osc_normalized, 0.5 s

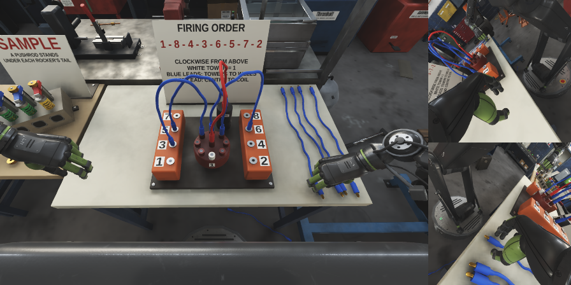R 278 -337 883, 0 0 -100, -13 99 0, 30, tips 15 24 124, 24 68 126, 6 69 125, -10 40 66, -21 39 59. L 276 368 994, 0 -1 -100, -1 100 -1, 41, tips 15 -19 124, 23 -74 125, 7 -75 125, -10 -41 66, -21 -40 59. Base. Head 0 57. Camera 90 0 1429, 54 0 -84, 0 -100 0

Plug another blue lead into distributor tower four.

[-0.010, 0.009, -0.038, -0.001, 0.003, -0.016, 0.73, 0.001, 0.031, 0.000, 0.000, -0.050, 0.001, 0.000, -0.044, 0.000, 0.000, 0.000, 0.000, 0.000, 0.000, 0.000, 0.000, 0.000, 0.000, 0.000, 0.000, 0.000, 0.16, 0.000, 0.000, 0.000, 0.000, 0.000, 0.000, 0.000, 0.000, 0.000, 0.000, 0.000, 0.000, 0.000, 0.000, 0.000, 0.000, 0.000, 0.000, 0.000, 0.000]
